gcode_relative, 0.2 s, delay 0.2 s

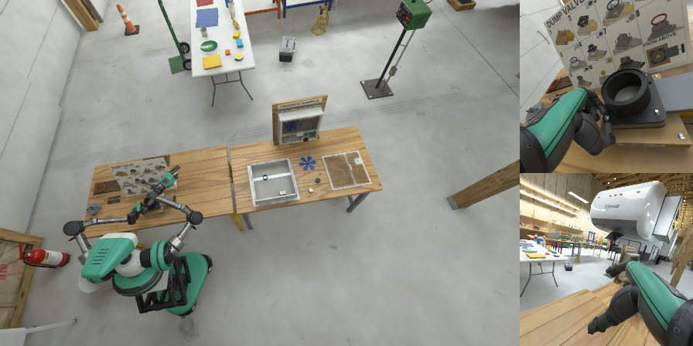R 594 -324 342, 66 -18 -73, 38 -76 53, 96, tips 15 -12 123, 23 106 124, 7 106 125, -10 40 66, -21 39 60. L 481 6 64, 13 -12 -98, -93 -37 -8, 7, tips 17 -31 106, 18 -63 108, 6 -43 74, -10 -40 66, -21 -39 59. Base. Camera -237 -887 1757, 45 -2 -89, -17 -98 -7

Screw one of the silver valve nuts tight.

T2 G91 G1 X0.7 Y-0.2 Z1.0 A-0.1 B-0.2 C13.1 S7.4
